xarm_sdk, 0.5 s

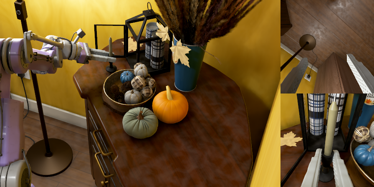R 424 -667 72, -12 -92 -38, -99 13 0, 21. L 531 -87 261, 0 0 -100, 0 100 0, 80. Camera -895 -207 1235, 66 -29 -70, -39 -92 2
right.set_servo_cartesian([423.8, -666.7, 72.0, 179.9, -67.9, -97.6])
right.set_gripper_position(222)
left.set_servo_cartesian([530.6, -87.0, 261.0, -180.0, 0.0, -180.0])
left.set_gripper_position(850)

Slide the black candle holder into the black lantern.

right.set_servo_cartesian([415.7, -728.3, 69.5, 180.1, -68.0, -97.6])
right.set_gripper_position(0)
